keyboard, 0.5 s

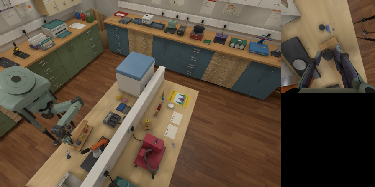R -605 1225 456, 0 100 0, -63 0 77, 38. Base. Camera 1384, 1 77 64, 100 -1 0

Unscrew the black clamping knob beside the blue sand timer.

> r1 e56
